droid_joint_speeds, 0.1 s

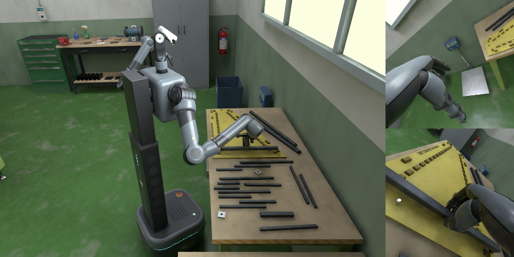R joints -20 40 15 125 74 -80 -49, 392 -347 43, 2 2 -100, 54 84 2, 14, tips 16 34 123, 25 64 124, 6 64 124, -14 43 56. L joints -31 54 75 129 96 -98 -6, 300 521 346, 6 -1 -100, -98 17 -6, 96, tips 17 13 122, 29 -106 123, 6 -107 125, -18 -107 121. Torso joints 707. Base. Camera -482 -1261 909, 42 75 -51, 86 -51 -4

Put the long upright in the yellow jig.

[-0.01, -0.02, -0.03, -0.03, -0.03, 0.04, -0.04, 1.00, 0.000, 0.000, 0.000, 0.000, 0.000, 0.000, 0.000, 0.000, 0.000, 0.000, 0.000, 0.000, 0.00, 0.00, 0.00, 0.00, 0.00, 0.00, -0.01, 0.00, 0.000, 0.000, 0.000, 0.000, 0.000, 0.000, 0.000, 0.000, 0.000, 0.000, 0.000, 0.000, 0.000, 0.000, 0.000, 0.00]
